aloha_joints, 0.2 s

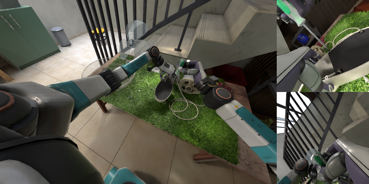R joints 61 32 -65 98 -38 -6 166, 631 88 271, 7 99 -11, 96 -4 28, 10, tips 15 33 121, 20 60 122, 4 56 121, -13 57 119, -27 56 107. L joints 62 24 -33 61 81 -72 -75, 697 130 94, 20 -15 -97, -13 97 -18, 71, tips 15 -6 122, 21 -96 121, 4 -88 123, -13 -87 119, -28 -88 105. Torso joints 186. Camera 175 42 545, 53 35 -77, 55 -84 0
[1.084, 0.420, -0.576, 1.062, 1.420, -1.251, -1.314, 0.76, 0.015, -0.006, 0.122, 0.021, -0.096, 0.121, 0.004, -0.088, 0.123, -0.013, -0.087, 0.119, -0.028, -0.088, 0.105, 1.069, 0.550, -1.131, 1.705, -0.665, -0.109, 2.892, 0.11, 0.015, 0.033, 0.121, 0.020, 0.060, 0.122, 0.004, 0.056, 0.121, -0.013, 0.057, 0.119, -0.027, 0.056, 0.107, 0.186]

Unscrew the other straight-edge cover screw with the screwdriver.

[1.082, 0.420, -0.575, 1.063, 1.421, -1.249, -1.316, 0.60, 0.016, -0.020, 0.122, 0.021, -0.091, 0.122, 0.004, -0.081, 0.123, -0.013, -0.085, 0.120, -0.028, -0.088, 0.105, 1.036, 0.536, -1.174, 1.805, -0.698, -0.425, 2.885, 0.00, 0.013, 0.061, 0.108, 0.021, 0.046, 0.118, 0.005, 0.045, 0.115, -0.012, 0.052, 0.117, -0.027, 0.056, 0.108, 0.185]
